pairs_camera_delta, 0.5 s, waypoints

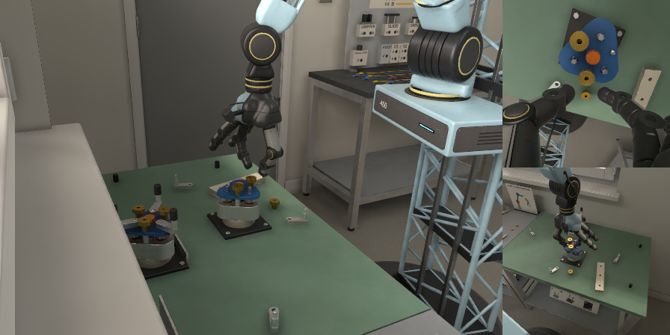R 10 -10 1066, -3 91 41, -67 -32 67, 30, tips 0 -27 176, 30 124 157, 0 26 178, -30 121 160. Base. Camera 562, 2 -92 -40

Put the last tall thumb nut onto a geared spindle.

position x=+49 y=+55 z=+83 rotation rx=-1.1 ry=+7.3 rz=+2.5 grip=+5 thumb thumb_x=+0 thumb_y=-3 thumb_z=+0 index index_x=+0 index_y=+1 index_z=+0 middle middle_x=+0 middle_y=+3 middle_z=+0 ring ring_x=+0 ring_y=+4 ring_z=-4 | base forward=+0 left=+0 turn_left=+0.0
